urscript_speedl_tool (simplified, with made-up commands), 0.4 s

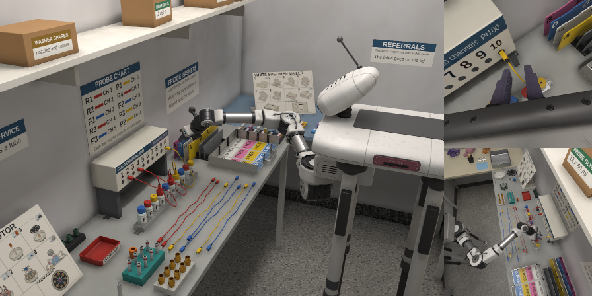R -180 847 1897, -52 68 52, 72 2 69, 22. Base. Camera 1934, 0 43 90, 100 0 0

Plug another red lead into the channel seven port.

speedl(in_tool([-0.158, 0.090, -0.020, -0.77, -0.01, 0.74]), a=5)
rq_move(204)
set_base([0.000, 0.000, 0.000])
